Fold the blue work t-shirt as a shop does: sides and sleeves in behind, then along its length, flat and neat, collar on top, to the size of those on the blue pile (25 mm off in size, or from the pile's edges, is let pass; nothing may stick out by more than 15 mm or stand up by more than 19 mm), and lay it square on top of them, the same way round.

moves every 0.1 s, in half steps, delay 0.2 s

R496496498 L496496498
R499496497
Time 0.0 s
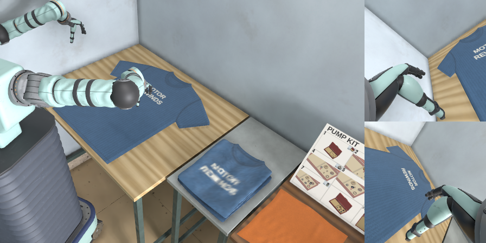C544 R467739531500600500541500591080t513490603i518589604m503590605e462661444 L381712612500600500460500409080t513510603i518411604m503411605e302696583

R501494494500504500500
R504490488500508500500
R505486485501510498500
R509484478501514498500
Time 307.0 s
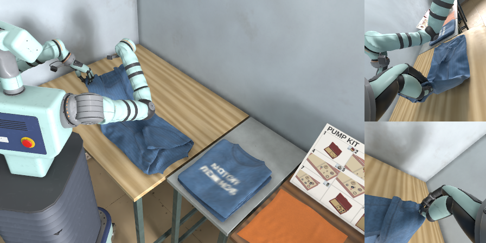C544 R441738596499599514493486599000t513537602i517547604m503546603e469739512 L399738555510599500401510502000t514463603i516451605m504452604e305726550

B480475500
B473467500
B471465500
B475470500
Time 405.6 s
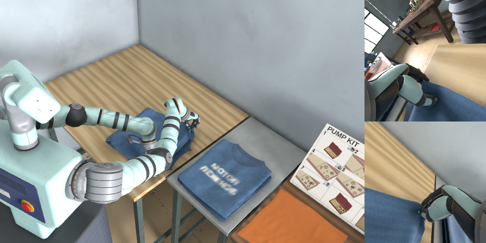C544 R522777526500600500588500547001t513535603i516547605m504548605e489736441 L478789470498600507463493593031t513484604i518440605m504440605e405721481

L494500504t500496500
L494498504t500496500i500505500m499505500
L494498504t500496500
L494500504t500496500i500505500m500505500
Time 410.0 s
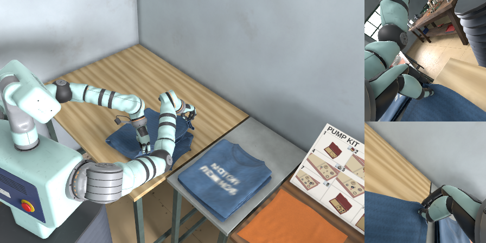C544 R517763527507600505585491551001t513535603i516547605m504548605e489737440 L470764477503600497446504584001t513470605i519458606m504456606e387709503

R457440510505494494500 L448440524496492500500e444464528
R460448509504496493500 L452450521496494500500
R464460505504496493500 L458460517498494499500i497516493
R476472504 L469472514
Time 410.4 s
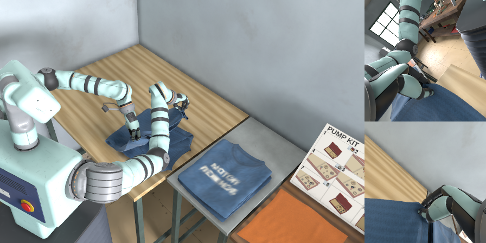C544 R509750530514599510582483555000t513535603i516548605m504548605e486737442 L460750482505600494440508580001t513470605i519458605m504456606e374700511

R486480502501498498500 L480482508497498501500
R493488501 Lm500510495
L498496499
L499496497
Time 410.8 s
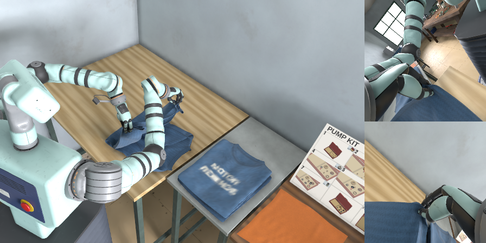C544 R503743531517598512580479557000t514535603i516548605m504548605e483735444 L453743485506600493438509578001t512470605i517458605m504456606e365697514

hold
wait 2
R500498496
Re510496498
hold
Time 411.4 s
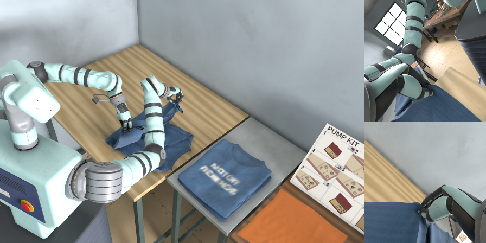C544 R503743531517598512580479557000t514535603i516548605m504548605e483735445 L453743485506600493438509578001t512470605i517458605m504456606e365697514

hold
hold
hold
hold
hold
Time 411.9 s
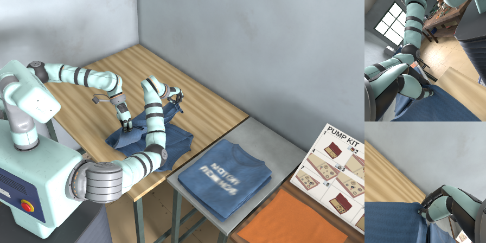C544 R503743531517598512580479557000t514535603i516548605m504548605e484735444 L453743485506600493438509578001t512470605i517458605m504456606e365697514

hold
B502504502
B509514509
B517526517
B523536523
B525541525
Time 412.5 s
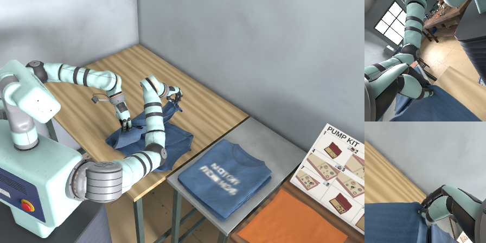C544 R499743536516598513579479558000t514535603i516548605m504548605e479735453 L450743489505600494436508577001t512470605i517458605m504456606e358697519

B524539524
B519531520
B512518512
hold
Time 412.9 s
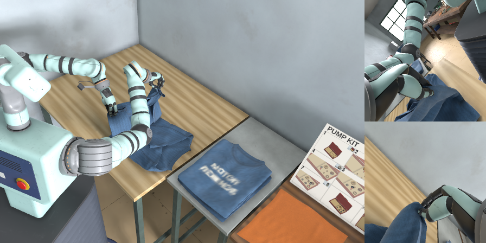C544 R476744564516598513574479564000t514535603i516548605m504548605e465735475 L430744514507599492431510571001t512470605i517458605m504456606e340697533

hold
hold
L496500503500500500500
L491500509
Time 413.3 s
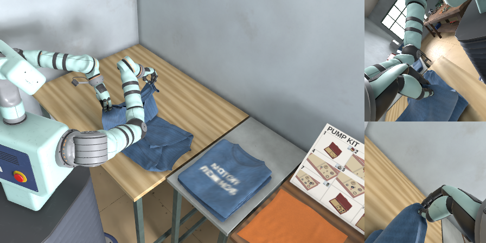C544 R473743565516598514573479565000t514535603i516548605m504548605e464736477 L428743514506600494430509571001t512470605i517458605m504456606e338697534

hold
hold
hold
hold
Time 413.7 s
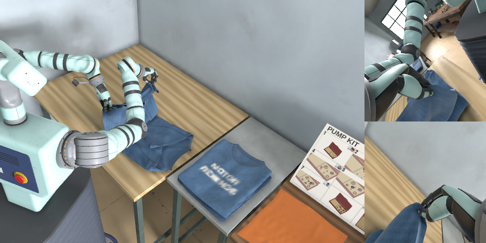C544 R473743566516598513573479565000t514535603i516548605m504548605e463735478 L427743516506600493430509571001t512470605i517458605m504456606e338697534

hold
hold
hold
hold
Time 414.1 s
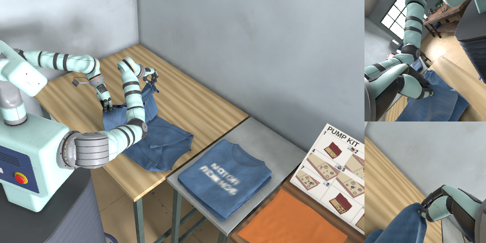C544 R473743566516598514573479565000t514535603i516548605m504548605e463735477 L428743515506600494430509571001t512470605i517458605m504456606e338697534

hold
hold
hold
hold
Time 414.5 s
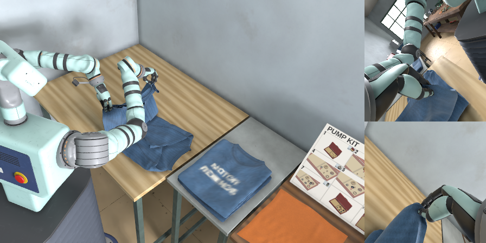C544 R473743566516598514573479565000t514535603i516548605m504548605e463735477 L428743515506600494430509571001t512470605i517458605m504456606e338697534

hold
B505505504
B514515511
B523526518
B530535524
